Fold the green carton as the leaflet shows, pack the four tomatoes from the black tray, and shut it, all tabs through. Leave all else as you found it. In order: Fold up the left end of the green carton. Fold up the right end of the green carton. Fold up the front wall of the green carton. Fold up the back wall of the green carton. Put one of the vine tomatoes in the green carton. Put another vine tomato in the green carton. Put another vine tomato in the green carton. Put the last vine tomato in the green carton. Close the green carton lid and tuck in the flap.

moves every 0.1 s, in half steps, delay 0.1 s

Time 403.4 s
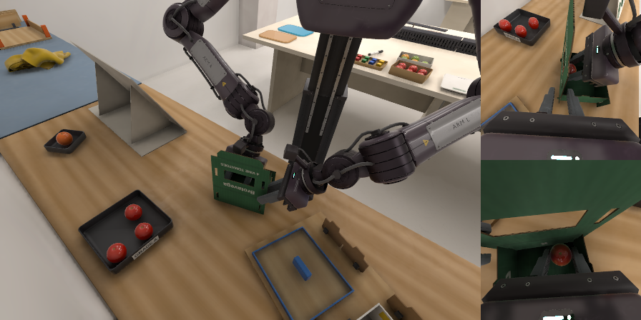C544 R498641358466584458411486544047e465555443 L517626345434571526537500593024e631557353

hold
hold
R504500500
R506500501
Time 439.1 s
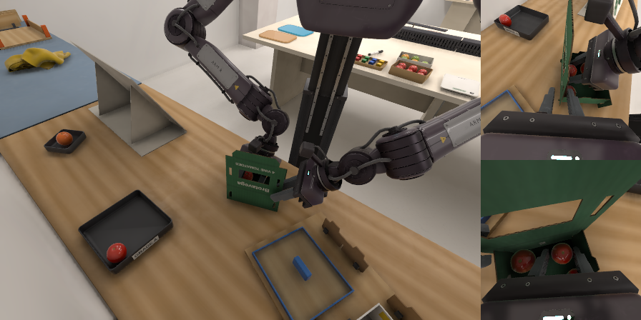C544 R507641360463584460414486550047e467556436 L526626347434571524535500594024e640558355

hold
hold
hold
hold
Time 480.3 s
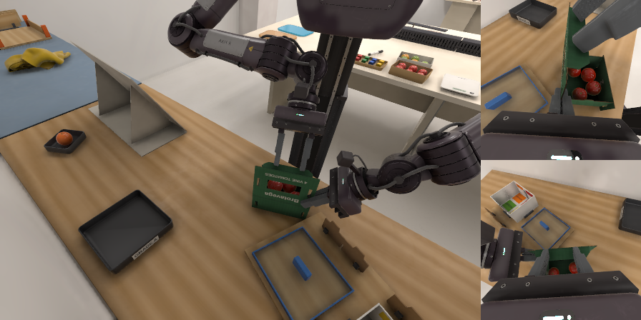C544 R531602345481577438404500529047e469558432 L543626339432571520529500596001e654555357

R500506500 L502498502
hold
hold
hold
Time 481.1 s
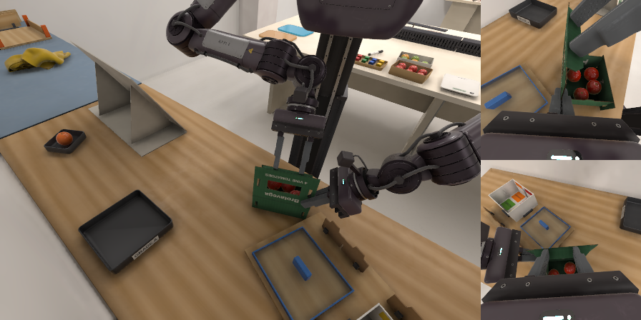C544 R531603345481577439404500529047e469557431 L543626339432571520529500596001e654555357

hold
hold
L500496502
hold
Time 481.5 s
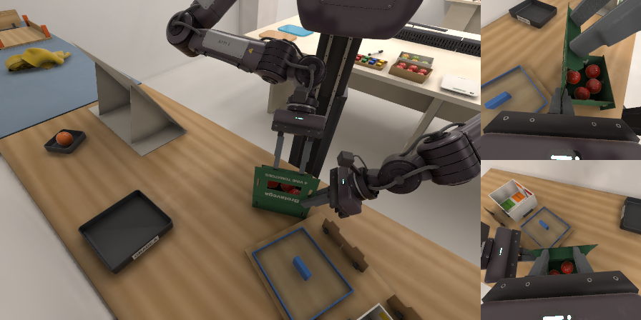C544 R531603345481577439404500529047e469557431 L543626339432571520529500596001e654555357

hold
L500498502
hold
hold
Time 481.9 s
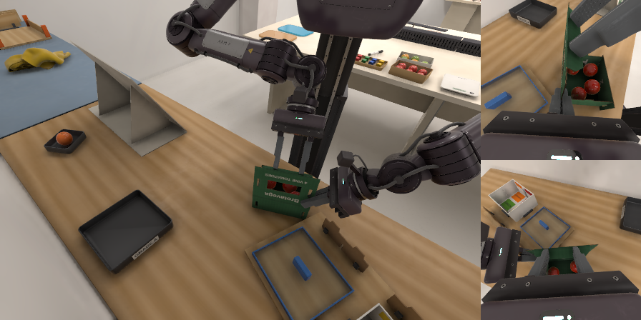C544 R531603345481577439404500529047e469557431 L543626339432571520529500596001e654555357

hold
hold
hold
R505498515 L500498502500500500540
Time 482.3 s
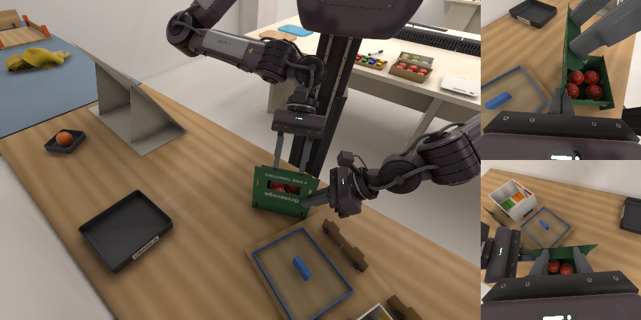C544 R531603345481577439404500529047e469557431 L543626339432571520529500596001e654555357

R511496531 L500498502500500500540
R514506540502500500500 L502498502498500500540
R515522546504500498500 L502498502498500500540
R516540556508500497500 L502500502500500500540
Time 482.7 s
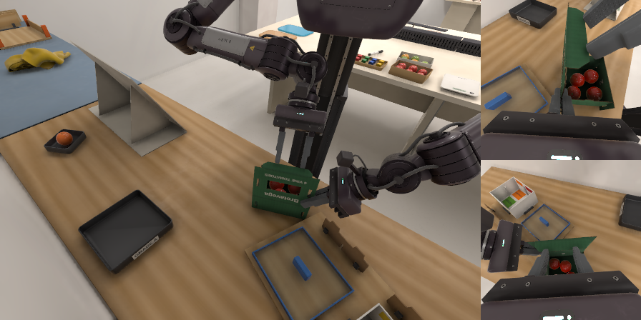C544 R533604352482577439404500529047e466554430 L542625339432571520529501596015e654555357

R521552567510500497500 L506498501500500500540
R525556573510500497500 L525488495500500500540
R523558571510500497500 L546478485502500500540
R522564561510500497500 L548466467504496498540
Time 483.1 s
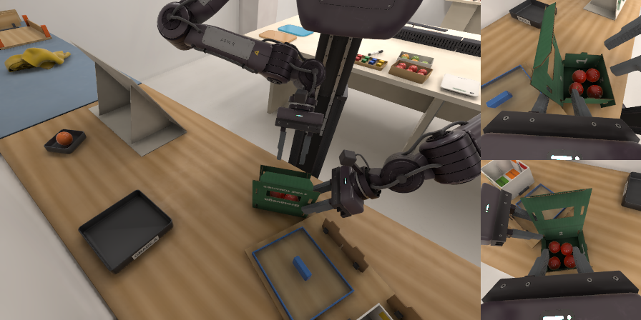C544 R537614364483581444404500529047e465550427 L545625339432571520529500596041e656554357

R517566548508500497500 L536460447506492497538
R509560527 L505456430513488495500
R501548510 L476458425517486494500
R498526504 L440462454517484492500
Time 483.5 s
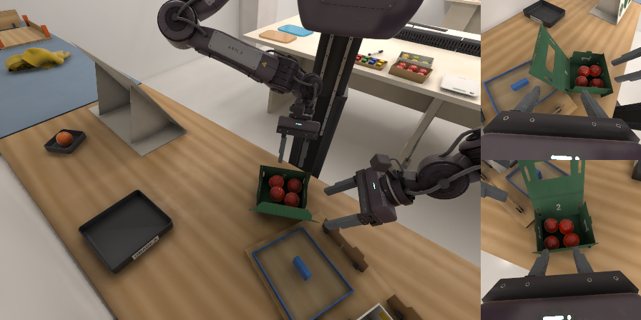C544 R541629374484584449404500529047e468547415 L551615325433571520522492597081e655548352

R498508504 L418472494517482492500
L409480521515484493500
R497506506502500502500 L412484531511488495500
L428492531
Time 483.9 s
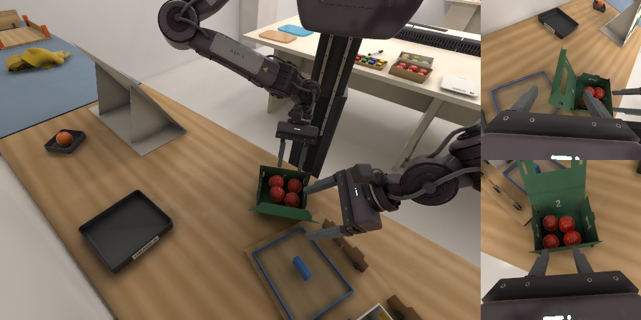C544 R540631374485584448404501529048e468547414 L533610324434572522509479597090e640549348

L447498525
L472498513
hold
L502498502
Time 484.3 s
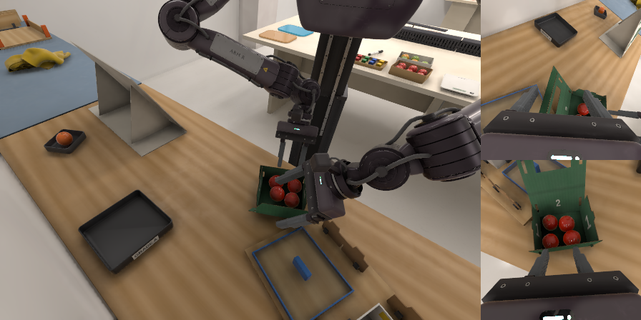C544 R540631374485584449404500529047e468547414 L523609328434572521508478597090e634550348

hold
hold
hold
R500498502
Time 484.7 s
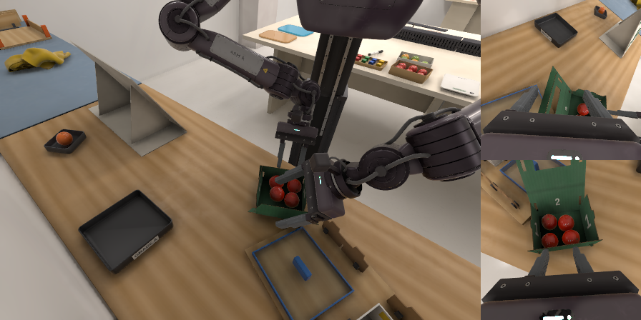C544 R540632374484585449404500529047e468548414 L524609328434572521508478597090e635550348

hold
R500498502
hold
hold
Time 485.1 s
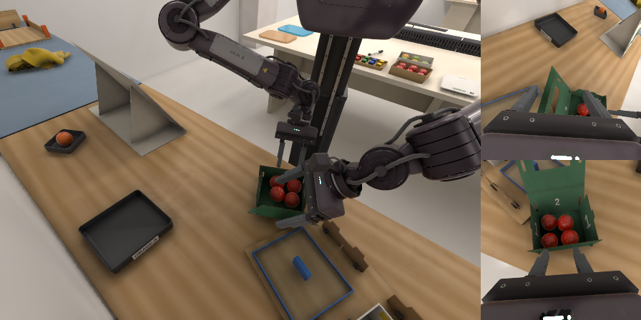C544 R540631374484585449404500529047e468547415 L523609328434572521508478597090e635550348

hold
hold
hold
hold
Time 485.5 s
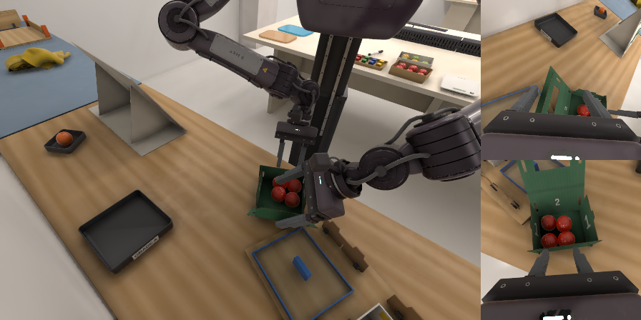C544 R540631374484585449404500529047e468547415 L524609328434572521508478597090e635550348

hold
hold
hold
hold
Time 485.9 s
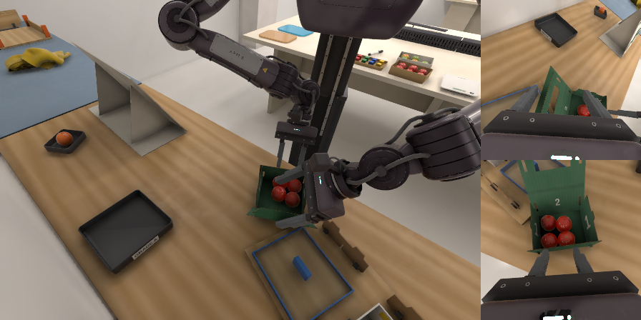C544 R540631374484585449404500529047e468547415 L524609328434572521508478597090e635550348

hold
hold
hold
hold
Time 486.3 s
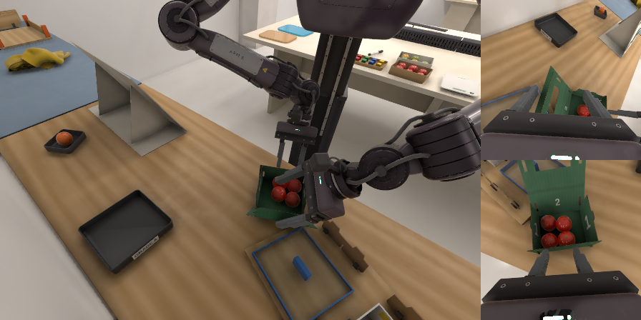C544 R540631374484585449404500529047e468547415 L524609328434572521508478597090e635550348

hold
hold
hold
hold
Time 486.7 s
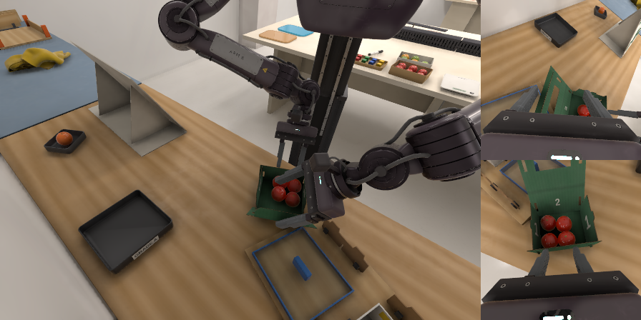C544 R540631374484585449404500529047e468547415 L524609328434572521508478597090e635550348

hold
hold
hold
hold
